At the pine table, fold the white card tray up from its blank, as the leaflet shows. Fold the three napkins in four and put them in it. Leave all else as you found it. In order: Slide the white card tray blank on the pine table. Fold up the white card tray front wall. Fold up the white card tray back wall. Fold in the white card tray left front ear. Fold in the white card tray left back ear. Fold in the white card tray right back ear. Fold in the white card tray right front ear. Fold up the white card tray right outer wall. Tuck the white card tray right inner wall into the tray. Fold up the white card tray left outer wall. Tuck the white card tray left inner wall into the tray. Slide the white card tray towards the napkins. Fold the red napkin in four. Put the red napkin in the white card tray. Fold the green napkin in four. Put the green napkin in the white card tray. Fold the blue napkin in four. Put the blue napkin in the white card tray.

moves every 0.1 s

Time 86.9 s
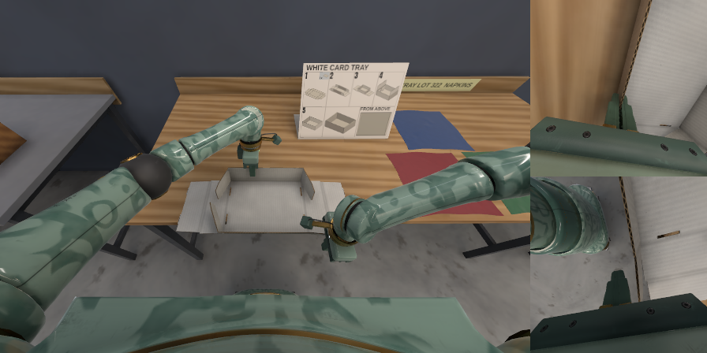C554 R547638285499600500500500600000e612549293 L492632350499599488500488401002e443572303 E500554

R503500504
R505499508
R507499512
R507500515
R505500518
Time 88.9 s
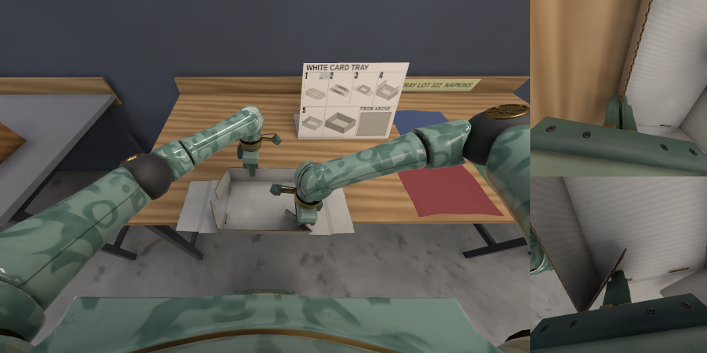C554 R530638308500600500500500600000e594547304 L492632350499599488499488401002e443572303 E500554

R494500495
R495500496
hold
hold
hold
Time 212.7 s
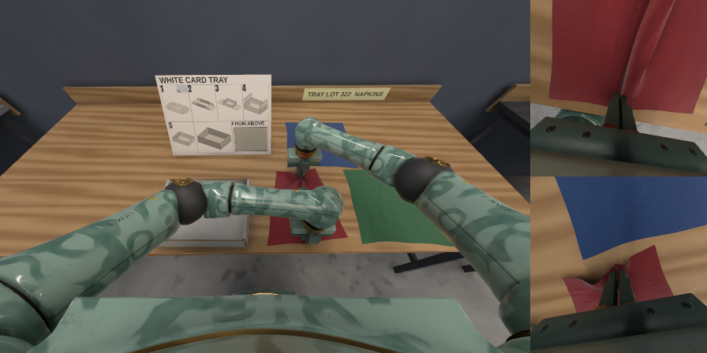C554 R537643355506600500600494500002e580572301 L534642295500600500600500500002e461582294 E500554

R501501500
hold
hold
hold
R500501500500500500504
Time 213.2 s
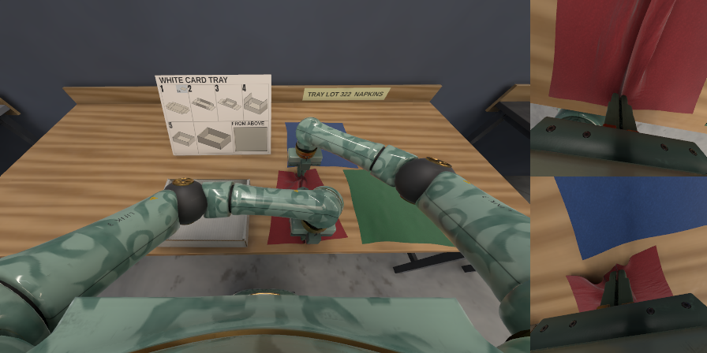C554 R537643355505600500600495500002e580572301 L534642295500600500600500500002e461582294 E500554

R500498500 L500498500
R500489500500500501500 L501489500
R500479500500500502500e510488503 L502479499
R500474499500500502500 L502475499
R500474499500500502500 L502474500
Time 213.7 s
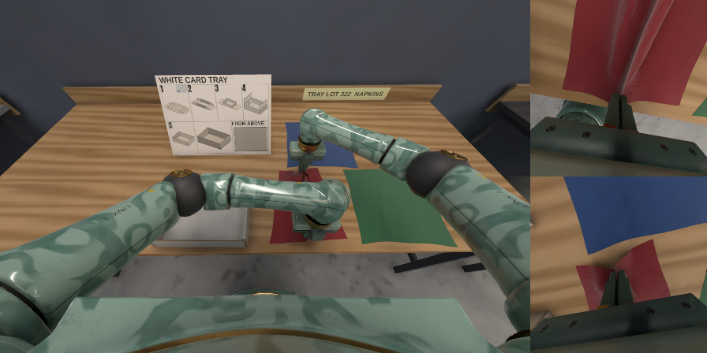C554 R537635355503600500600497500002e584568302 L535634294500600500600500500002e462578297 E500554

R500473500500500503500 L502473500e503486507
R500472500 L503472500e504486507
R501472499 L504471499
R500471500 L504471500
R501471500 L504472500
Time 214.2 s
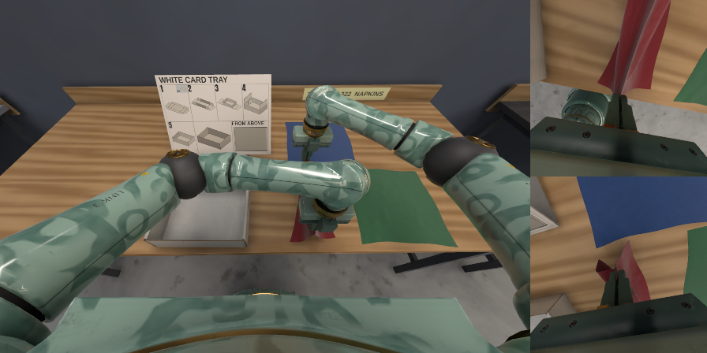C554 R537618355500600500600500500002e589561303 L536617294500600500600500500002e464568301 E500554

R501472499 L504472500
R501474499 L504473500
R501475499 L503474499e505483504
R501476500 L503476499
R500479500 L503479500
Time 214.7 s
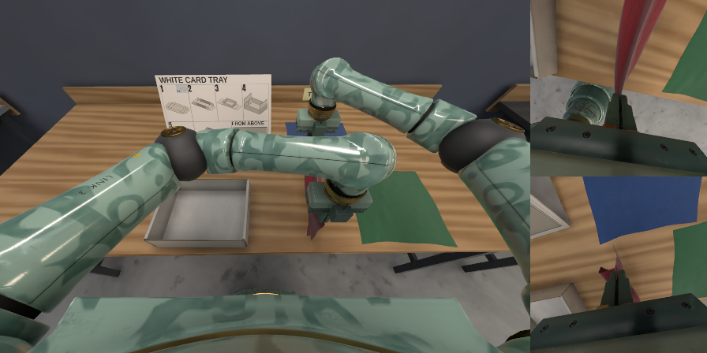C554 R538604355500600500600500500002e591553304 L538603294500600500600500500002e467557304 E500554

R500488499 L502489500
hold
R500500500 L500500500500499500500
hold
hold
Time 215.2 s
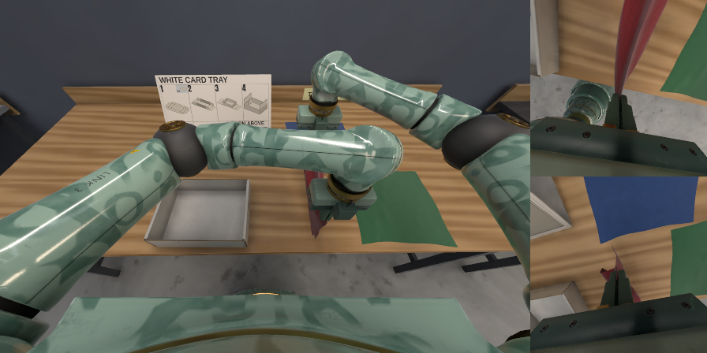C554 R538603355501600500600499500002e591551305 L539601294500600500600500500002e467555305 E500554

hold
hold
hold
hold
hold
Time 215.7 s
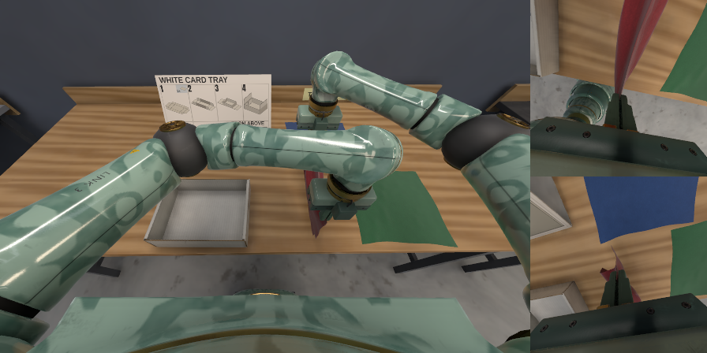C554 R538603355501600500600499500002e591551305 L539601294500600500600500500002e467555305 E500554

hold
hold
hold
hold
hold
R508501500 L508501499
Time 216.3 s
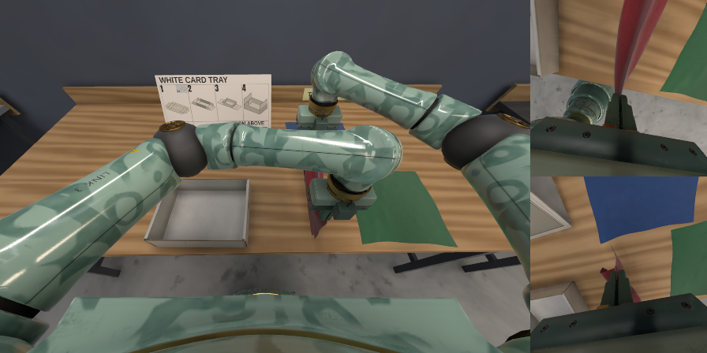C554 R538603355501600500600499500002e591551305 L539601294500600500600500501002e467555305 E500554

R516503500 L515504499
R514507500 L512508499
R506511500 L503512499
R495514500 L493514499e494515498
R487515500 L487515500
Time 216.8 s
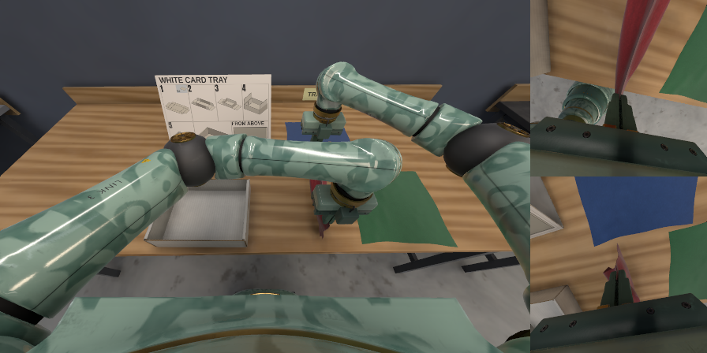C554 R541609355501600500600499500002e593554303 L541607294500600500600500500002e470559303 E500554

R484516500 L485516499
R484516500 L484516499
R484516499 L483516499
R483516499 L483516499
R482517500 L483516499
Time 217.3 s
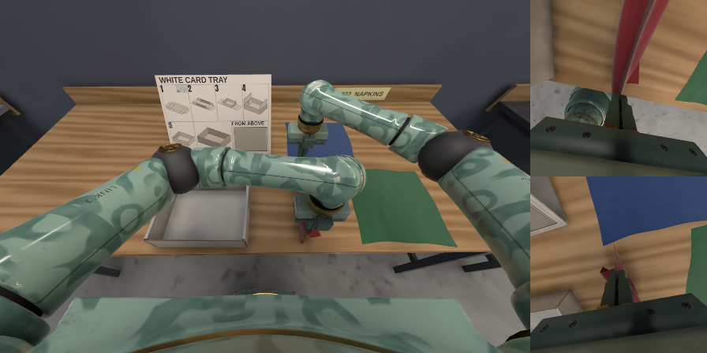C554 R532618355501600500600499500002e586559305 L532617294500600500600500501002e461566303 E500554

R483517500 L483517499
R483517500 L483517500
R482517500 L482517499e482516496
R482517499 L482517499
R483516499 L483517499
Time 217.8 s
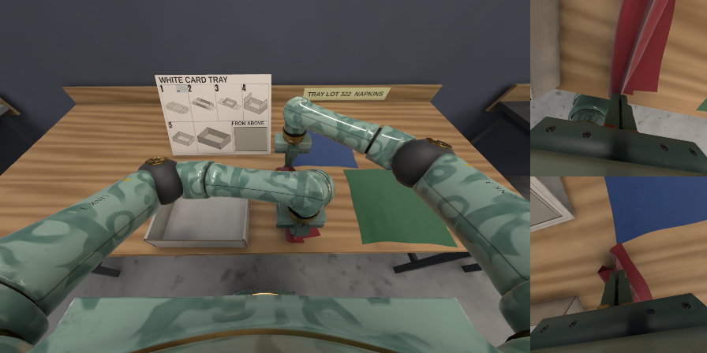C554 R523628355501600500600499500002e576564305 L523626294500600500600500501002e451574301 E500554

R484516500 L484516499
R484516500 L484516499
R484515500 L484516499
R485515500 L485515500
R485515500500500501500 L486514499
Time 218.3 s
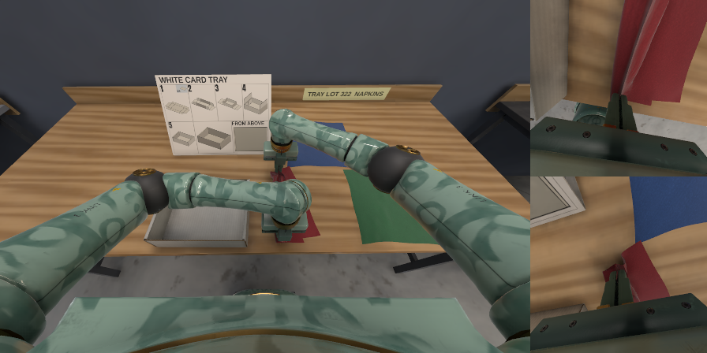C554 R514637355501600500600499500002e566568305 L514635294500600500600500501002e442579299 E500554

R485514500 L485513499
R485511499 L484511499
R485509499 L485509499
R491505500 L491505500
hold
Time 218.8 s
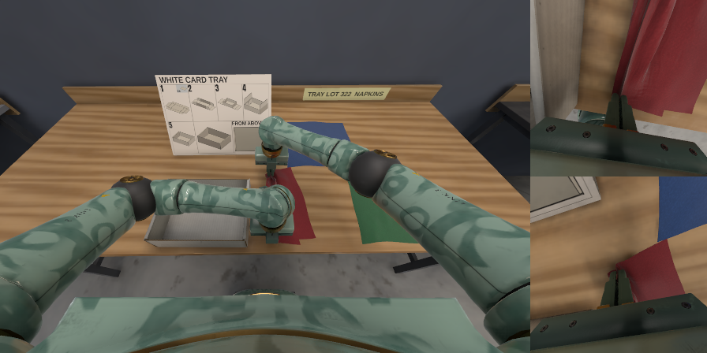C554 R507641355500600500600500500002e556570304 L507640294500600500600500501002e435582296 E500554

R500500500 L500500499
hold
hold
R500499500500500500512 L500499500500500500512
R500498500500500500516 L501497500500500500517
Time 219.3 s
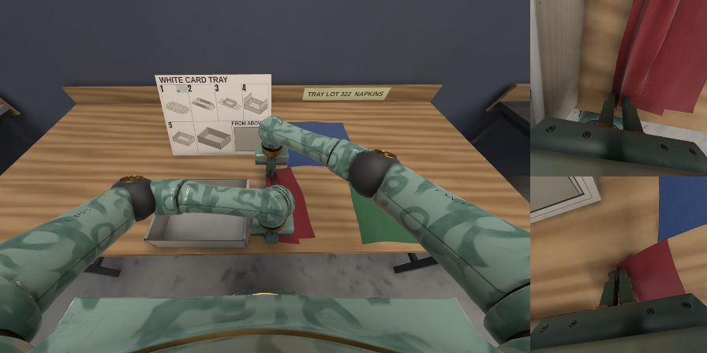C554 R507641355500600500600500500018e556570303 L507640294500600500600500501019e435582296 E500554

R500492500 L503490500e503497502
R500485500500500500503 L504483501500500500505e505493505
R501481500 L507480502
R503480501500500500504 L510481503500500500503
R505483502500498500500 L516487503500498500500
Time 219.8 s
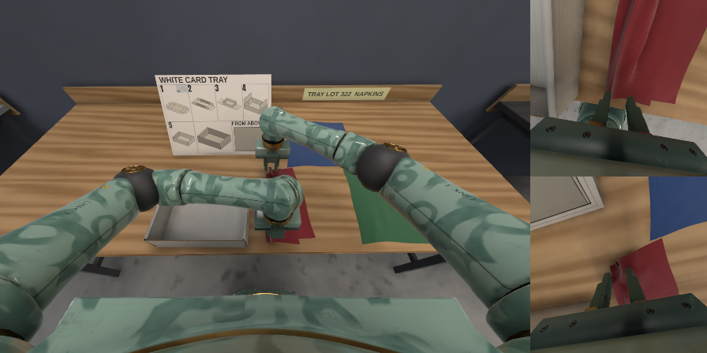C554 R508633356500600500600500501025e559567305 L511631295501600500600499501027e438578299 E500554

R508487502500497500504 L521493504500495500500
R514491503500495500500 L524496504500494500500
R518496505500492500503 L526498504500494500505
R520500505500492500500 L527499505500494500500
R519502505500492500500 L526500505500494500500e526501495
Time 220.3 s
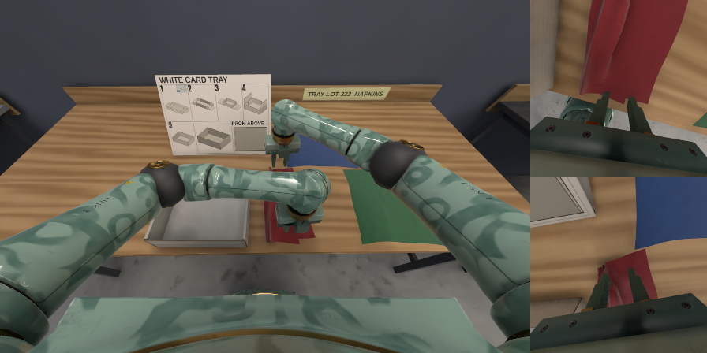C554 R517631358500600500599500513032e566566306 L525630298500600500599500512032e451575300 E500554

R516505504500494500500 L523503504501494500500
R513508503500497500500 L520507503501496500500
R510512502 L517511502500498499500
R507514501 L513514501500499499503
R504509500 L506509501
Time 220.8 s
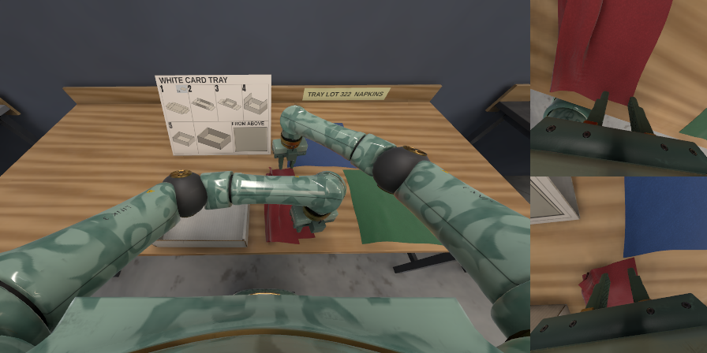C554 R523637360500600499599500517032e568569304 L535636300500600500598500518035e462578297 E500554

L502502500
hold
hold
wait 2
R505507498501500499497 L502506497500502500497
R509514497 L504513495500504500496
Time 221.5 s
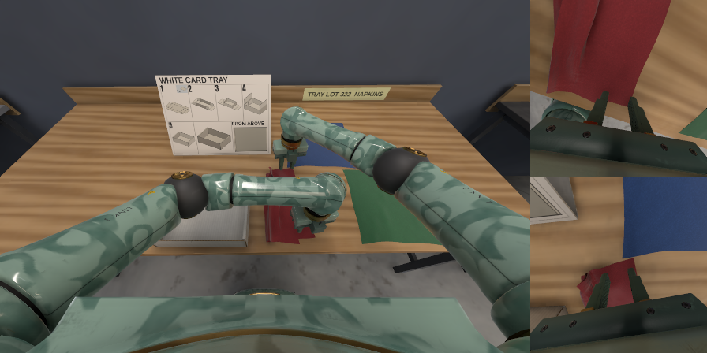C554 R523638359500600500599500517029e569569304 L535637299500600500599500517032e463579296 E500554

R507514498500500500500 L503512496
R502510499 L501508499
R499505499 L500506500
R500503500 L500504499
hold
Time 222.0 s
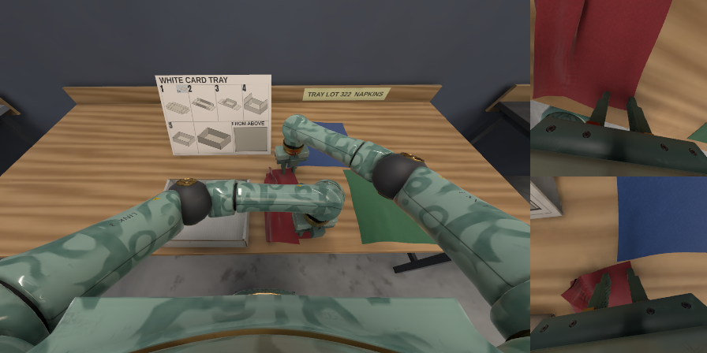C554 R525643359500600500599500517029e569572303 L536642298500600500599500514031e464581294 E500554

L500500500500500500497
L500500500500500500496
hold
L500500500500500500503
hold
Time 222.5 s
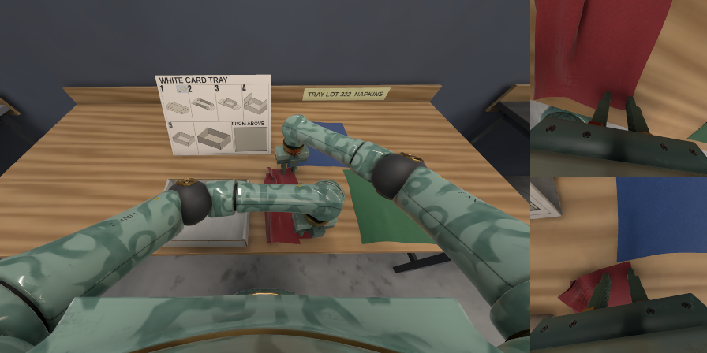C554 R525643359500600500599500517029e569572303 L536642299500600500599500514030e464581294 E500554

hold
hold
R499500499500500500497 L499500499501500500497
R498500499 L498500499
R497500499500500500497 L497500499500500500497
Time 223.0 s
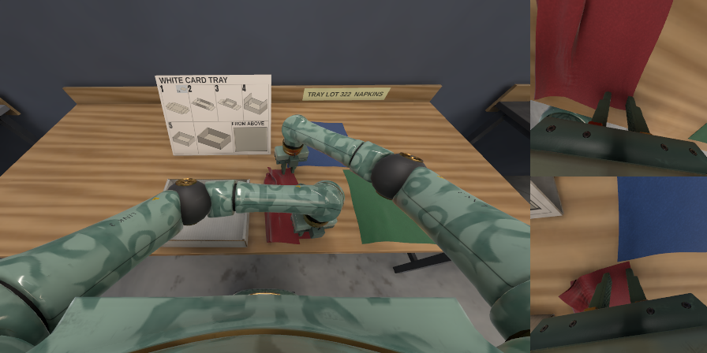C554 R525643359500600500599500517026e568572303 L536642298500600500599500514027e463581294 E500554

R497500499
R498500500500500501497 L498500500500500500497
L499500500
R500500499500500500500
hold
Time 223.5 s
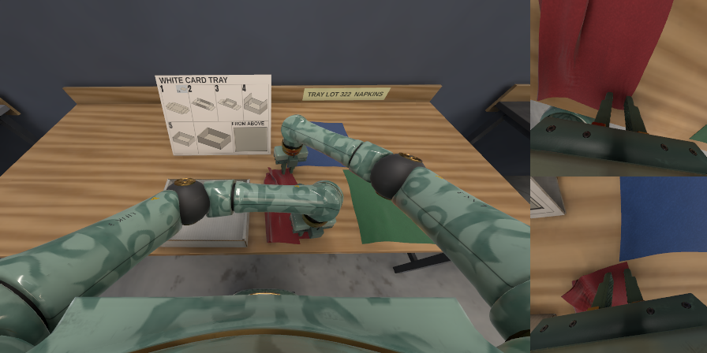C554 R524643359500600500599500517021e568572303 L535642298500600500599500514021e463581294 E500554

hold
R499500500500500499497 L499500500500500499497
R498501500500500498504 L498500500500500498493
R497500499500500499506 L497500499
R498500499500500500504 L498500499500500499495
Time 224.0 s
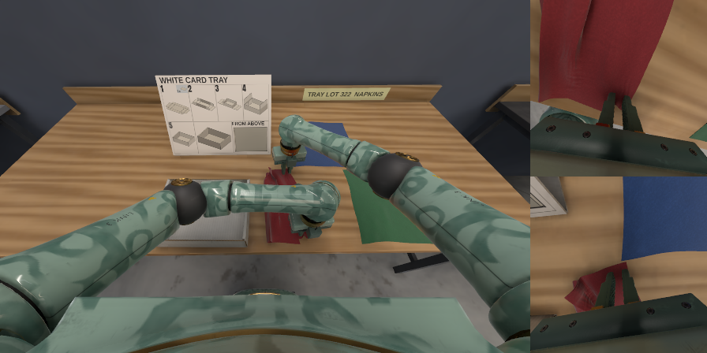C554 R523643359502600500598498517009e567572303 L534642298502600500599498514008e461582294 E500554

R498501499 L498500499
R497500499500500500497 L497500499500500500497
R496500499 L496501499
R497501499500500500497 L496501499500500500497
R498501499
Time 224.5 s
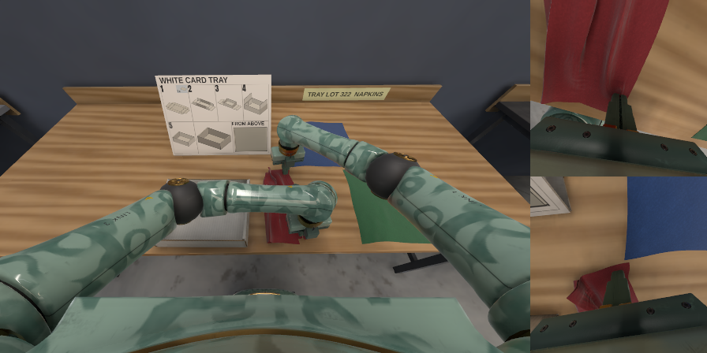C554 R522643358502600500598498517000e566572303 L533642298502600500599498514002e459582295 E500554

hold
L500501500500500500504
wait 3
R502500500500505503510
R504500500499509505518
R505499500499506504500
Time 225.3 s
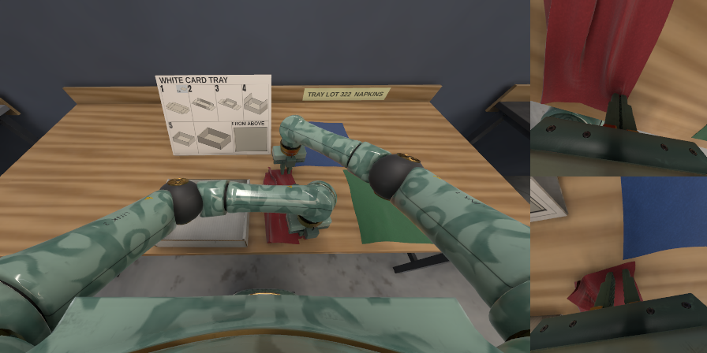C554 R522643358498600500599502510018e568572303 L533642298503600500599497514002e459582295 E500554

R506500500500502502510
R506500501
R506500501500500500510
R506500500
R506500500500500500510
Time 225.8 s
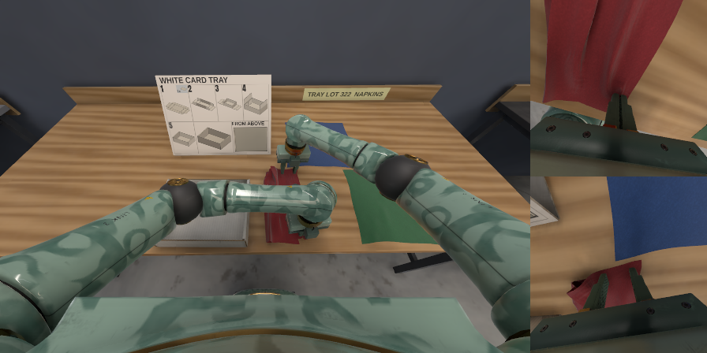C554 R525643359496600500600504509038e571572302 L533642298503600500599497514002e459582295 E500554

R506500500500500499500
R505501501
R503501501500500498500
R502501500501500497500
hold
